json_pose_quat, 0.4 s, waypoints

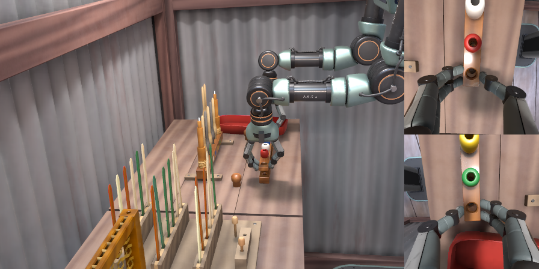R 429 -151 54, 0 22 -98, 100 1 0, 23, tips 0 -20 146, 12 21 147, -12 20 147. L 430 145 55, -1 -22 -97, -100 1 0, 23, tips 0 20 145, 12 -20 147, -12 -20 146. Base. Camera 349 1373 613, 19 -92 -35, -98 -18 -7
{"right": {"position": [0.429, -0.151, 0.054], "rotation": [0.077, -0.700, -0.706, -0.079], "gripper": 0.023, "thumb": [0.000, -0.020, 0.146], "index": [0.012, 0.021, 0.147], "middle": [-0.012, 0.020, 0.147]}, "left": {"position": [0.430, 0.145, 0.055], "rotation": [0.081, 0.701, -0.705, 0.078], "gripper": 0.023, "thumb": [0.000, 0.020, 0.145], "index": [0.012, -0.020, 0.147], "middle": [-0.012, -0.020, 0.146]}, "base": [0.000, 0.000, 0.000]}

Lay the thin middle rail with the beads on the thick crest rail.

{"right": {"position": [0.427, -0.151, 0.036], "gripper": 0.008, "thumb": [0.000, -0.007, 0.140], "index": [0.012, 0.010, 0.144], "middle": [-0.012, 0.010, 0.144]}, "left": {"position": [0.428, 0.147, 0.037], "rotation": [0.081, 0.700, -0.705, 0.078], "gripper": 0.008, "thumb": [0.000, 0.007, 0.141], "index": [0.012, -0.009, 0.143], "middle": [-0.012, -0.011, 0.144]}}
